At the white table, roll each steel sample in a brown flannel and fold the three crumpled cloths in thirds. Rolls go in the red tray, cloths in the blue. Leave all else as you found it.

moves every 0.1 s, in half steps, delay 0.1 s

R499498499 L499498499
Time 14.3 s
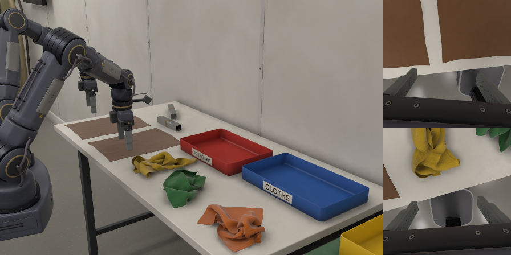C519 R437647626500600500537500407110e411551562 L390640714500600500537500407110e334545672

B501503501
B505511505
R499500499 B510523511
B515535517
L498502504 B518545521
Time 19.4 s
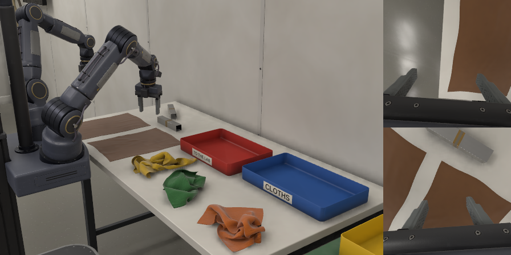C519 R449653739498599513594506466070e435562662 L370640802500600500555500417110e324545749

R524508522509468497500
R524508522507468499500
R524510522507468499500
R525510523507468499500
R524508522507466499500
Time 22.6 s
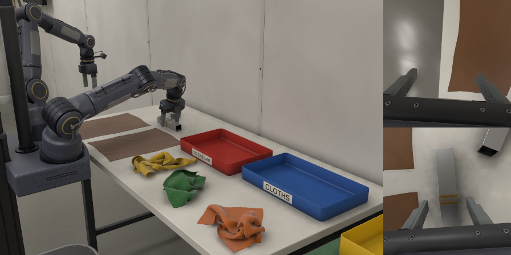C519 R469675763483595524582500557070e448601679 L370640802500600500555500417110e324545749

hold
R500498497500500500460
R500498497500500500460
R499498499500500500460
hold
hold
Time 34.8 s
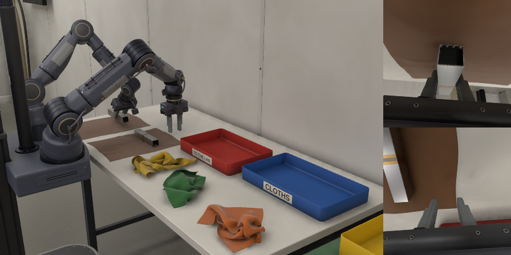C519 R477666713500600500583501555035e450572648 L407669777464577553417500445030e378564750

L496516496
L497510497
L499504499
L499504499
hold
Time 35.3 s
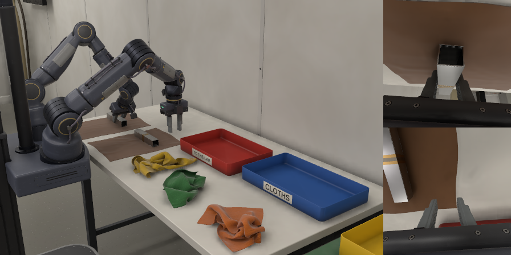C519 R477666713500600500583500555035e450572648 L405674777464577553417500445030e380566750

R499498499 L499502499
hold
hold
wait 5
L500498500501500499525
hold
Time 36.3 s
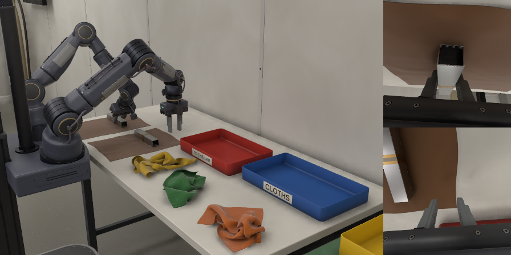C519 R477666713500600500583500555035e450572648 L406674777464577553417500445030e380566750

hold
hold
hold
hold
L499494499
L499486499
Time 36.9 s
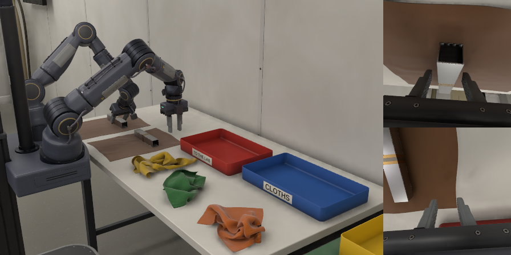C519 R477666713500600500583500555035e450572648 L406674777465577554417500445055e380566750

L500476494
L502464493
L503454492
L503454492
L504458490
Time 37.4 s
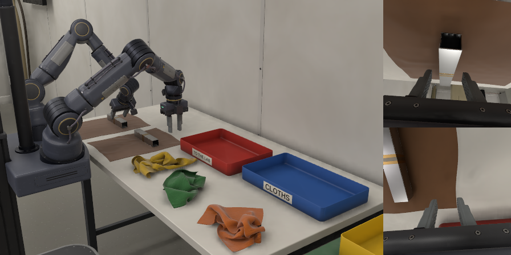C519 R477666713500600500583500555035e450572648 L406667776465577554417500445055e377562749

L506468489
L507482487496500498480
L510494485489500494500
L516500482485500490500
L520502481483500488500
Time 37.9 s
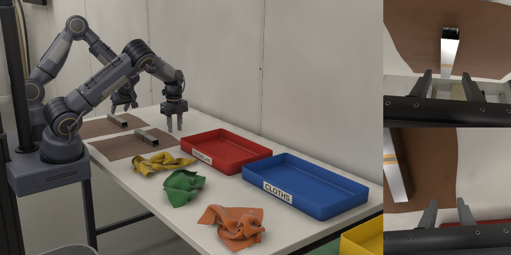C519 R477666713500600500583500555035e450572648 L409661772466579551416500445055e373559748

L526502481482500487500
L530502479482500487500
L534502475482500487500
L540502473480500488500
L543504473480500488500
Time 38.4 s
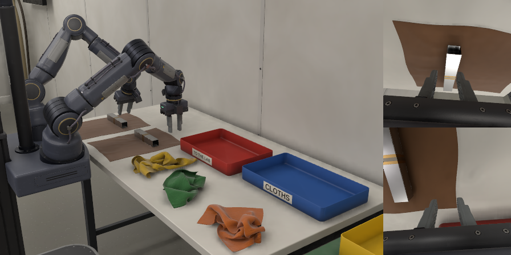C519 R477666713500600500583500555035e450572648 L416662767476589538417500445035e371558750

L546504473483500488500
L552504470483500488500
L556504469482500487500
L557504467482500487500
L562506466482500487500
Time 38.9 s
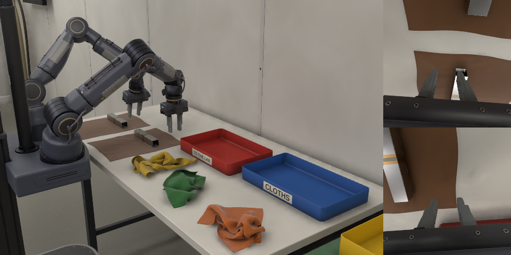C519 R477666713500600500583500555035e450572648 L429663760485596522417500445035e373562753

L564506466483500488500
L566506465483500488500
L570506461482500487500
L573508461482500487500
L559506469485500490500
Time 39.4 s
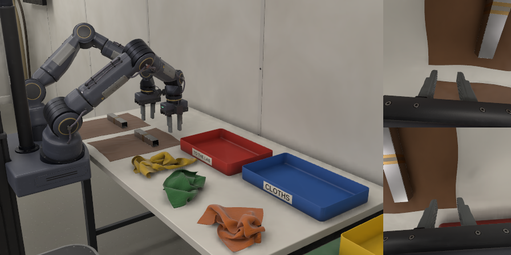C519 R477666713500600500583500555035e450572648 L447665751496600507417500445035e380569754

L529502484
hold
hold
hold
hold
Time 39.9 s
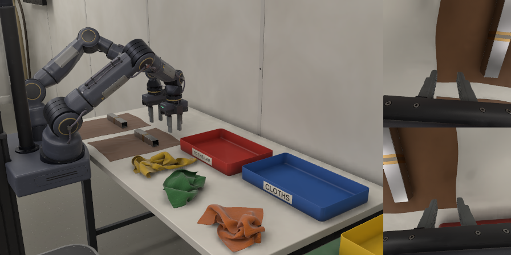C519 R477666713500600500583500555035e450572648 L455666747500600500417500445035e384573754

R496516498 L497518500
R494532497e513520502 L497534500e510522510
R496538496 L497540500
R496532498 L497532500
R496524498 L496526498
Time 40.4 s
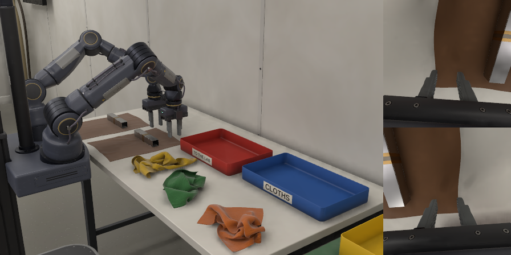C519 R477672712500600500583500555035e452575648 L455672747500600500417500445035e385576756

R496520498 L497522500
R497516497 L497516500
R499512499 L499512499
R499508499 L499508499
R497506500 L499506499
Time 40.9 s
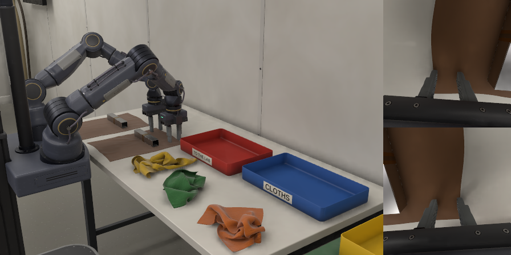C519 R476677712500600500583500555035e453577650 L454677747500600500417500445035e387579756

R497504500
L499502499
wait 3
R499500499500500500496 L497502500500500500496
R499502499500500500490 L497502500500500500490
R496502498 L496502498
R494502497500500500490 L494502497500500500490
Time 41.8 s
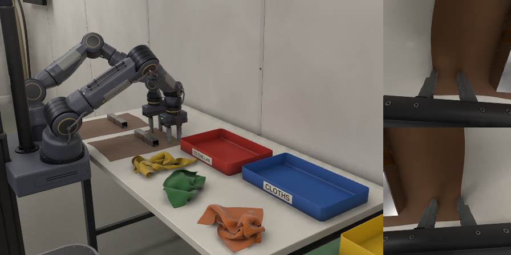C519 R476678712500600500583500555035e453578650 L454678747500600500417500445035e387579756

R493502496 L493502496500500500497
R494500494500500500492 L493502496500500500492
R494500494 L493502496
R494502494500500500495 L493502496499500501490
R493502496 L493502496
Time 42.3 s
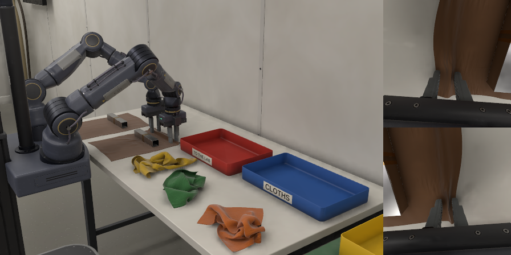C519 R475678712500600500583500555017e453577649 L453678746501600500417501445025e387578756

R493500496500500500494 L493502496500500500492
R493500496500500500494 L493502496500500500492
R494502494 L492502497
R494502494500500500495 L490502496
R492502494 L490502496
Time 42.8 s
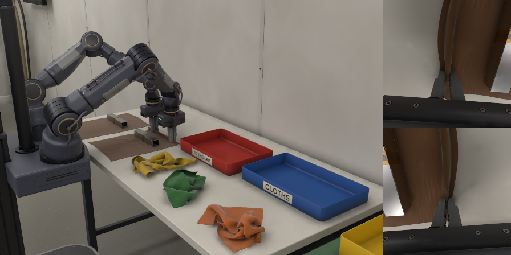C519 R474678711500600501583499555004e453576649 L452678745500600500417500445009e386578756

R492502494 L493502496
L494502497
L494502497
hold
hold
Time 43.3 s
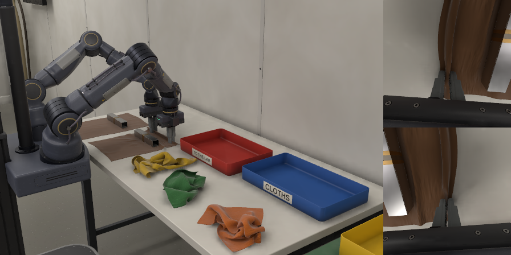C519 R473678710500600501583499555002e452575648 L451678745500600500417500445009e386577756

hold
R497500497
R496494496 L494494497
R494486494 L492486497
R493478496 L493480496
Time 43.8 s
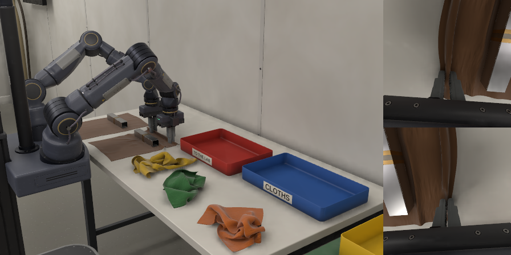C519 R473678710500600501583500556002e452575648 L451678744500600500417500445009e386577756

R493476496 L493478496
R493478496 L493478496
R493480496 L493480496
R494486497 L494486497
hold
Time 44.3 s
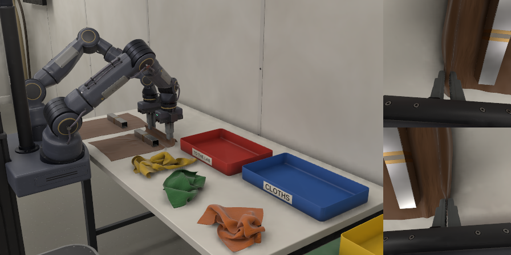C519 R472673709500600501583500555002e450572646 L450673743500600500417500445009e383573755

hold
hold
R494486497504500493500 L494486497504500493500
R489474494509500486500 L487474493509500486500
R485468490512500483500 L482468490513500482500
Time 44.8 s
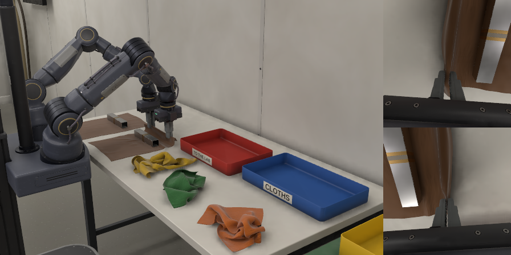C519 R471671709503600502583496555002e450570645 L449671743503600502417504445009e382572755

R483474488512500483500 L480474488513500482500
R482478487512500480500 L480478488513500482500
R479480487515500478500 L479480487513500479500
R478484485516500476500 L478484485515500478500
R476486484516502476500 L476488484516500476500
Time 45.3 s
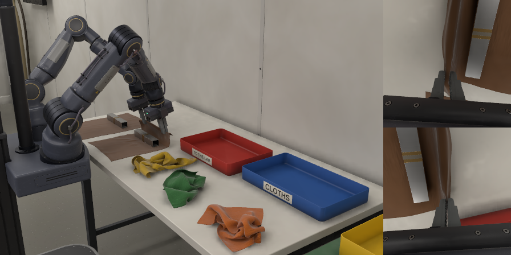C519 R466665706521597514581475554002e441559639 L444665740521597514419525446009e374560749

R475490482513502476500 L473492484516500476500
R475494482513500476500 L473494484515500478500
R475496482515500478500 L473494484516500479500
R475496482515500478500 L475496485516498479500e496478443
R475500482513500479500 L473502484515498478500e503486451
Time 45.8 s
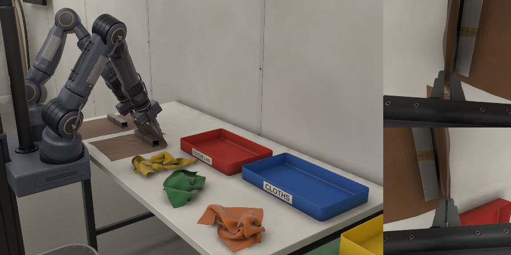C519 R460663701540588527573452549002e428549639 L438663736540588527427548452009e369550735

R476506484513500479500 L475506485513500479500e511496465
R479512487513502479500 L479512487512500480500e519506479
R482514490515500481500 L482514490512500480500
R483514491510500485500 L482514490510500485500
R483512491509500489500 L485512490507498487500
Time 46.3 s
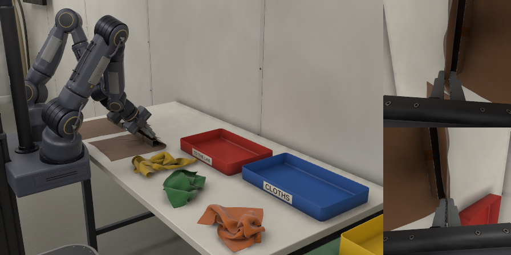C519 R455666698554576536563435542002e429551642 L432666732554576536437565459009e372549727

R486512491507500490500 L486514491507498490500
R489512491507500490500 L487512493506500492500
L492506494
hold
R497498500 L497498500501500499500
